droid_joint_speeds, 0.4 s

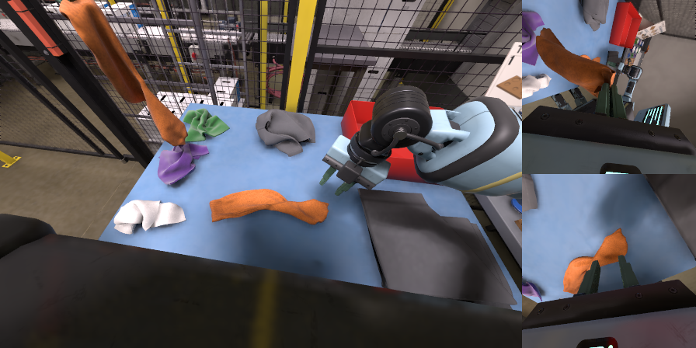R joints 103 41 -74 117 -95 92 -77, 440 -131 128, 1 16 -99, -47 -87 -14, 33. L joints 120 52 -44 57 126 -114 33, 527 374 439, 0 -83 -56, 0 -56 83, 3. Torso joints 405. Base. Head 8 54. Camera 186 11 500, 57 9 -81, 15 -99 0

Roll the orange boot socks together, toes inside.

[-0.08, -0.07, -0.08, -0.01, -0.17, 0.01, 0.63, 0.72, 0.00, 0.00, 0.00, 0.00, 0.00, 0.00, 0.00, 1.00, 0.000, 0.000, 0.000, 0.000, 0.00, 0.00]
